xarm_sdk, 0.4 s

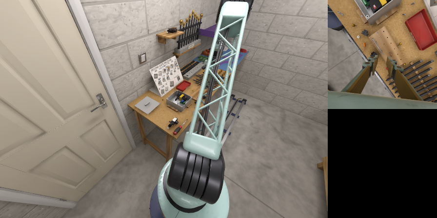R 335 -867 948, 0 2 -100, 75 -66 -1, 35. Base. Head -51 47. Camera 31 148 1653, 43 -53 -73, -77 -63 0
arm.set_servo_cartesian([334.7, -866.9, 947.6, -179.2, -1.0, 48.8])
arm.set_gripper_position(168)
base.move(0.0, 0.0, 0.0)
head.move(-50.6, 47.0)

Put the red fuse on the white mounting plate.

arm.set_servo_cartesian([307.1, -948.4, 899.2, -180.0, 0.0, 33.8])
base.move(0.0, 0.1, 0.0)
